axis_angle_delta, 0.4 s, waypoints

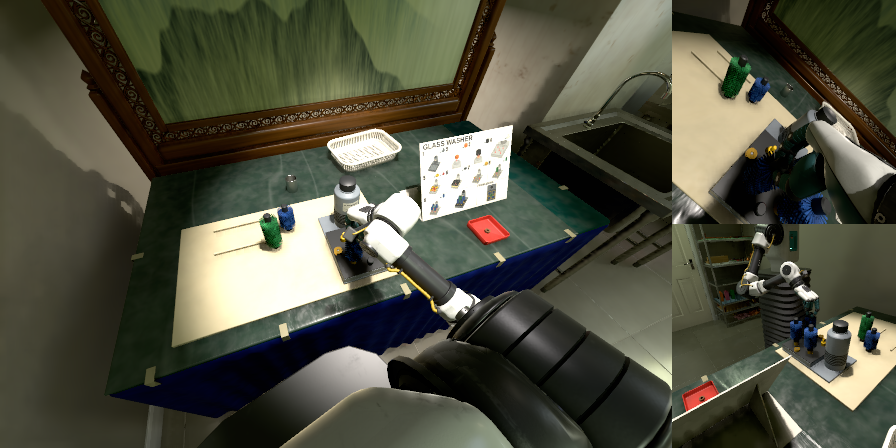R 401 -321 188, 6 -1 -100, 100 -5 6, 13, tips 15 32 123, 23 61 125, 7 60 125, -10 43 56, -22 41 51. Base. Head -31 49. Camera 59 -43 746, 55 -34 -76, -52 -85 0

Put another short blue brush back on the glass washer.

position: -0.2 -0.2 -0.3; rotation: 0.12 0.99 -0.08 0.9; gripper: 0.0; thumb: 0.4 2.8 -1.1; index: -0.2 -1.5 -0.6; middle: -0.1 -1.4 -0.6; ring: 0.0 0.0 0.0; little: 0.1 -0.1 0.1
base: 0.0 0.0 0.0
head: 0.1 0.0
